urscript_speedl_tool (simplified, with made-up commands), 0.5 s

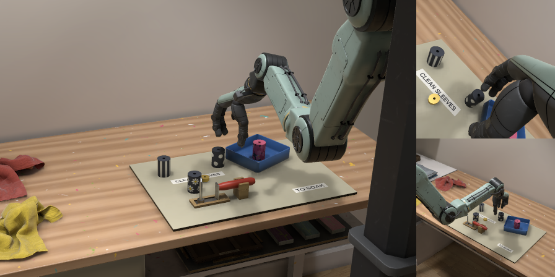R 83 805 1746, 0 100 1, -61 0 79, 64, tips 20 14 149, 31 98 150, 8 98 150, -13 49 80. Base. Camera 933, 1 42 91, 100 -2 0

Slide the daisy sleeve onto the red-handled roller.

speedl(in_tool([0.208, -0.033, 0.024, 0.00, 0.01, 0.00]), a=5)
rq_move(113)
set_thumb([0.000, 0.000, 0.000])
set_index([0.000, 0.000, 0.000])
set_middle([0.000, 0.000, 0.000])
set_ring([0.000, 0.000, 0.000])
set_base([0.000, 0.000, 0.000])
